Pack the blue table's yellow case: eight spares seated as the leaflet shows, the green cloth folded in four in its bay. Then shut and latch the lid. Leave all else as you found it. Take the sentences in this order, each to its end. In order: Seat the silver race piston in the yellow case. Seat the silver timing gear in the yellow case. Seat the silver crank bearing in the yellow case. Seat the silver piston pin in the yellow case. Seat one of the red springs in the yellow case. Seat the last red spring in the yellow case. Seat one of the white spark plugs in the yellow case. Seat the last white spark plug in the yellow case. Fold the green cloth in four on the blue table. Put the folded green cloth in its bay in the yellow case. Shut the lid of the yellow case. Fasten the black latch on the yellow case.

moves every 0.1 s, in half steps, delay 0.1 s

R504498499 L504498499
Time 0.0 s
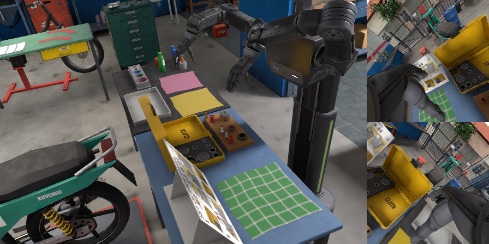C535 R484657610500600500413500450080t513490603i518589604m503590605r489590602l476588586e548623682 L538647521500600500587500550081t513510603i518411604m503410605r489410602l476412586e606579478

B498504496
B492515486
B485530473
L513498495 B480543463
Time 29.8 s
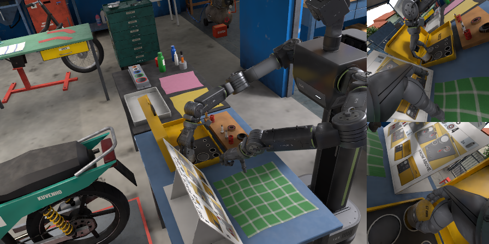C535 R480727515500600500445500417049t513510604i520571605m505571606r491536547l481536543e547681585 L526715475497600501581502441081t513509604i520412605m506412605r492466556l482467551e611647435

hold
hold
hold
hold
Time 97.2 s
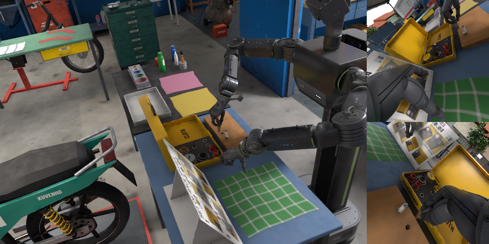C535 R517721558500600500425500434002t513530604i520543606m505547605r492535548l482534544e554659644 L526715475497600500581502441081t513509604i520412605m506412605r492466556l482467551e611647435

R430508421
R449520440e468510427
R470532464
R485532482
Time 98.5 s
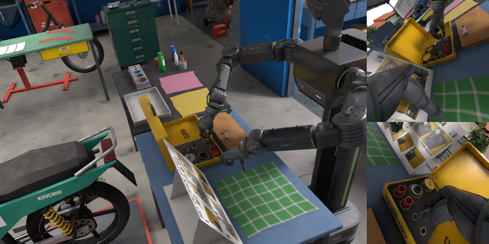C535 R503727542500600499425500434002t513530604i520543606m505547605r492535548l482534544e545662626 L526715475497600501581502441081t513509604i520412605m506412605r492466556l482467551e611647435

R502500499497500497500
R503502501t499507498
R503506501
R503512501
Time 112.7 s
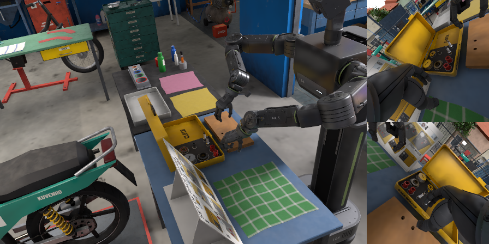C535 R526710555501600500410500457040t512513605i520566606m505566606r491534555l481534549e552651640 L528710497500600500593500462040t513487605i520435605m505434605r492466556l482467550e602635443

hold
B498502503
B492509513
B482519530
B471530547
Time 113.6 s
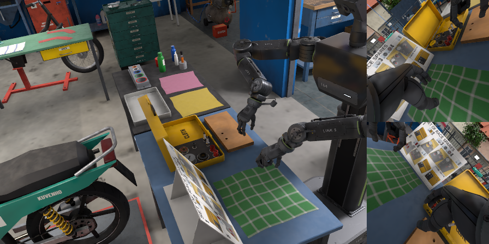C535 R552709521500600500420500440040t512513605i520566606m505566606r491534555l481534549e558651614 L565710464500600500598500481040t513487605i520435605m505434605r492466556l482467550e641635427

B468531551
B478522536
B489511518
hold
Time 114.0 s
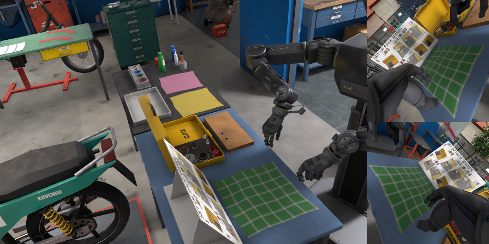C535 R573709501500600500429500430040t512513605i520566606m505566606r491534555l482534549e568651591 L593710446500600500600500494040t513487605i520435605m505434605r492466556l482467550e677635420

hold
hold
hold
hold
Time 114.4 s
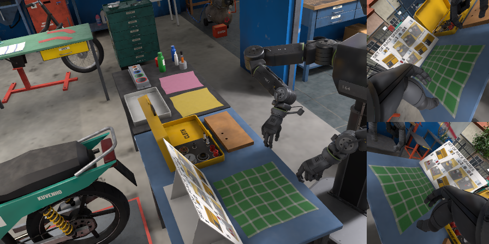C535 R571710501501600500429501430040t512513605i520566606m505566606r491534555l482534549e569652590 L591711447501600500600499494040t513487605i520435605m505434605r492466556l482467550e679635420

hold
hold
hold
hold
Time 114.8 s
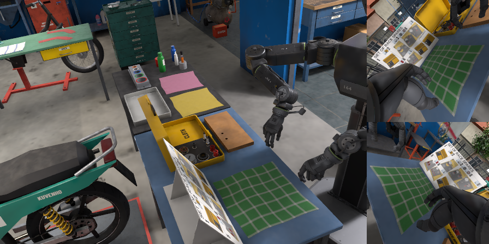C535 R572710501500600500429500430040t512513605i520566606m505566606r491534555l481534549e569651590 L592710446500600500600500494040t513487605i520435605m505434605r492466556l482467550e679635419

hold
hold
R505512502 L506512500
R503528503502500499500 L508528497499500498500
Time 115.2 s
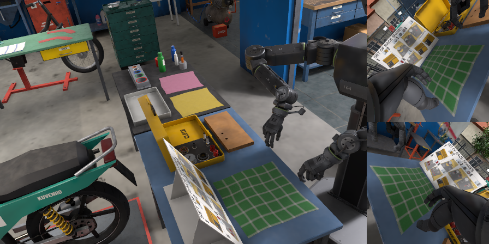C535 R572710501500600500429500430040t512513605i520566606m505566606r491534555l481534549e569651590 L592710447500600500600500494040t513487605i520435605m505434605r492466556l482467550e679635420

R506554506 L511554496
R507576508503500497500 L514576493501500496500
R510592511503500497500 L518596491500500494500
R510600511505498496500 L520604491e484556503
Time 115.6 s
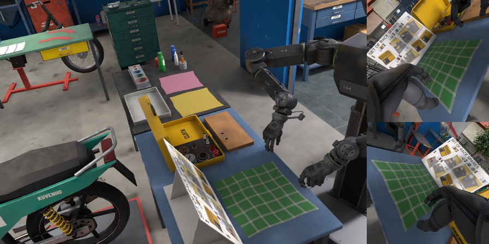C535 R573719502501600501429502430040t512513605i520566606m505566606r491534555l482534549e569655590 L594719446502600500600498494040t513487605i520435605m505434605r492466556l482467550e679639419

R508596512e504540488 L519598493499498496500
R507586508503498497500e504534486 L517586494499498496500
R506572504e503526484 L512572498
R503562503e504528488 L508564499
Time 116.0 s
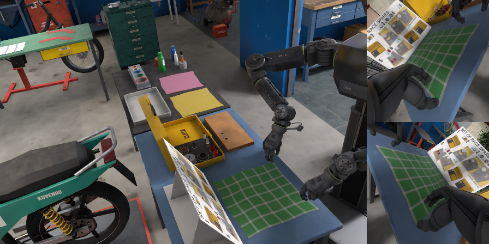C535 R574734504503600504429505429040t512513605i520566606m505566606r491534555l481534549e570662588 L596735444505600500600495495040t513487605i520435605m505434605r492466556l482467550e677648420

R503552503e504526488 L504552501
R505540502 L503540501
R512524504 L510524503
R522510507 L517510507
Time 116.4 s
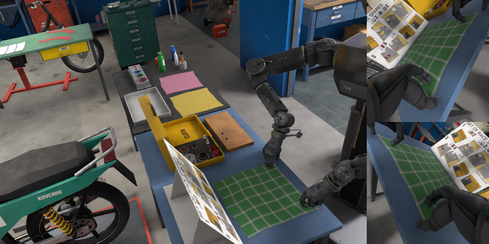C535 R574743504504600504429506429040t512513605i520566606m505566606r491534555l481534549e570666586 L597743444505600500600495495039t513487605i520435605m505435605r492466556l482467550e675654421

R536504511 L529508509
R541504515 L533508510
R541504515 L533508510m500500501
R537504514500502500500 L531508510500500500500i500500501
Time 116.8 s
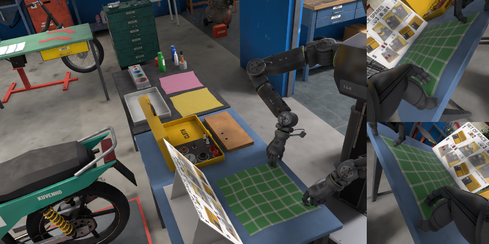C535 R579743506503600503429504429041t512513605i520566606m505566605r491534555l482534549e571668587 L600743445504600500600496495040t513487605i520434605m505434605r492466556l482467550e678656420

R527506512493502509500i499499500 L526512508501500510500
R518510509483500519500i499498499m501500500 L520516503502500525500i500501501
R513514506473500526500 L516518503503500537500
R511514507469500532500t500502500i500497500m500498500l501499501e520538520 L515520501503500544500t500498500i500503500m500502501
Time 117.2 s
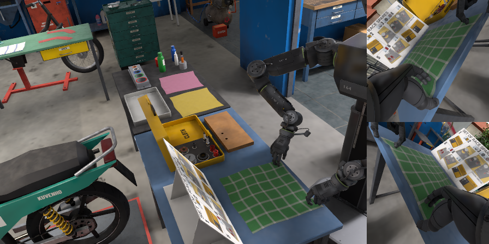C535 R583744507497600498429496430040t512513605i520566605m505566605r491534555l481534549e572670588 L603743447495600500600505495041t513487605i520433606m505434605r492466556l482467550e685660418

R513514506467500533500t500505499i500498500m500498500e521540518 L516520503503500545500t500496500i500502500m500502500
R515514505466500535500t500503500e522544515 L516520503502500548500t500490499i500505499m500504499r500500498l500500498
R517514505465500534500t500503500m500499500 L517518505502500548500t501485497i500507498m500508498l501500498
R517512505464500536500t501507499i500496500m500496500r500500499l500500499 L517516505502500548500i500507499m500508499r500500497
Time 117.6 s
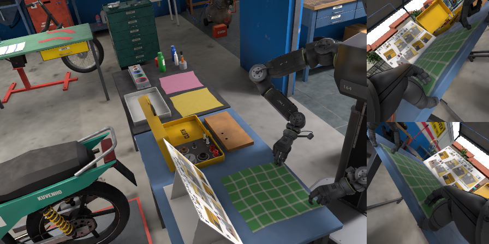C535 R584745507478595480432470433036t513516604i519564605m505565605r491534555l482533550e575677592 L604745447469595502595531495037t513484605i520435605m505434605r492466555l482467549e700675419

R517510505463500534500t500503500r500500501l500501500e538558518 L517514505503500550500t501485496i499508499m500508499l501499498
R517510505464500536500t500503500i500496500l500500501e545562520 L514512504503500550500t500489498i499505500r500500498l501500498
R515508505465500534500i500496500m500496500r500500501l500500501e548562521 L516512503502500548500t500495499i500502500m500503500r500500498l500500498
R515508505467500533500t500503500i500496500m500496500e547556517 L517514500501498544500t500496500r500500498l500500498
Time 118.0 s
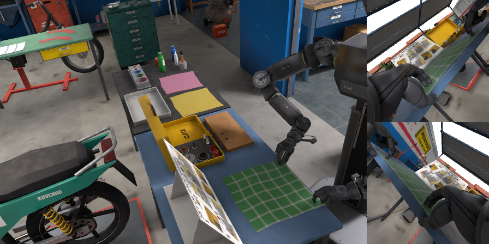C535 R586747507461584462441445441029t513520604i520561605m505562605r491533556l482533550e581685594 L605746449445583505583555495024t514478603i519442605m505442604r492466552l483467547e715694430

R514506504470498530500i500496500m500496500e545550514 L518514498501496540500t500496500r500499498
R514504504475500526500t500504500i500495500m500496500e543544512 L518512498499496534500i500501500m500501500l500499499
R511502502480500520500i500495500m500496500e536534511 L516508498501496527500t499496500l500499500
R509498501486500514500t500503500i500495500m500496500e527526510 L513504500501498521500i500503500m500503500
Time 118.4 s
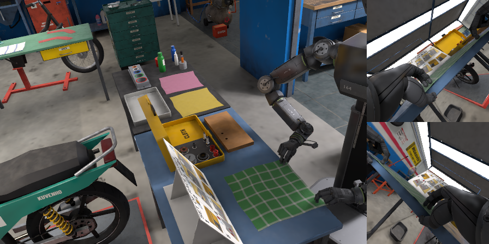C535 R587747507449570449451428451022t513523604i520558606m505558605r491533556l482533551e588694597 L607747449428570505569572496021t514475603i520441605m505441604r492466550l482466545e724712453

R506496500491500510500t500503500i500494500m500495500e520516508 L509500501500498513500t500497500m500504500
R504494501t500504500i500494500m500495500 L507496502t500496499i500505499m500505499
R506492500i500493499m500495500e512506511 L505492502t499500501i500504500m500503500r500501505l500501505
R506488500t499504500i500492499m500495500e511506513 L503488503t499500501i500504500m500504500
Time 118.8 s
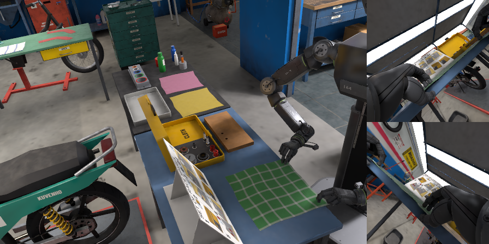C535 R588746507446564446455423455013t513527604i520553606m505553605r491533556l482533551e592697598 L608747449424564505564577497016t513471603i520442605m505443604r492466550l482466546e725716463

R506484500t499504500i500493499m500495500e512504517 L503482503m500503501
R504480501t500504500i500494500m500495500e508502516 L503480503t500498501i500504501m500504501
R503484501500500500500t500504500i500495500m500495500 L503482503t500497500i500504500m500504500
R502488499t500504500i500495500m500495500 Lt500496500i500505500m500505500
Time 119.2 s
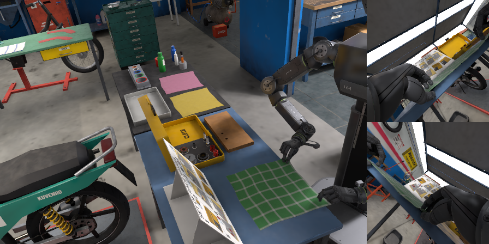C535 R589744507446564446455423455002t513531604i520545606m505547605r491533556l482533551e594698601 L609745450424564504564577497012t513471605i520446606m505447605r492467555l482467550e726716462

R502488499t500505500i500494499m500495500 L501486502t500496500i500506500m500505500
R502482499t500506500m500494500e506498511 L500482500t500496500i500505500m500505500
R503472501t500507499i499495498m500493499e511498519 L500472500t500496500i500506500m500505500
R501466502m500496498e514498523 L502466499t500496500i500506500m500505500
